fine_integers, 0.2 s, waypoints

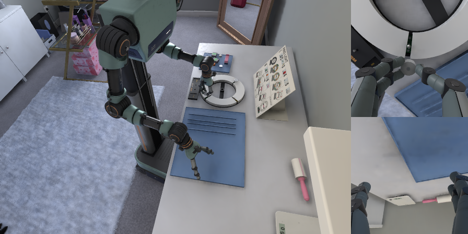R 472 -293 135, 55 0 -84, 0 100 0, 126, tips 0 -75 146, 12 74 147, -12 74 147. L 270 219 83, 0 1 -100, 91 -42 -1, 15, tips 0 17 145, 12 -15 146, -12 -15 146. Base. Camera 652 -770 1121, -35 53 -77, 88 46 -8
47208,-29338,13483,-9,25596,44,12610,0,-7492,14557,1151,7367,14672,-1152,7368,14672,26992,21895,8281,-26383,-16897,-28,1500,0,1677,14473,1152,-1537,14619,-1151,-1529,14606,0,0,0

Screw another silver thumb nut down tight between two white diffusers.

46998,-29076,13672,-11,25586,9,12610,0,-7487,14559,1152,7360,14675,-1151,7360,14675,26808,22134,8278,-26426,-16929,-29,12,0,650,14040,1152,-748,14308,-1152,-745,14296,19,-69,-2
